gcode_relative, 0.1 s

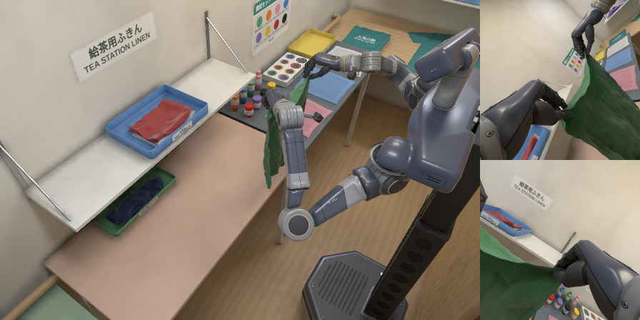R 507 -118 478, 56 18 -81, 81 9 58, 0, tips 15 40 124, 20 52 126, 4 49 126, -13 47 122, -28 49 109. L 506 123 477, 44 -30 -85, -45 75 -49, 0, tips 15 -39 126, 24 -53 126, 4 -54 126, -13 -46 121, -27 -49 109. Base. Camera 32 1039 1279, 39 -57 -72, -83 -56 0

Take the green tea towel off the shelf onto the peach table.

T1 G91 G1 X0.0 Y-0.1 Z-8.1
T2 G91 G1 X-0.4 Y0.3 Z-8.1
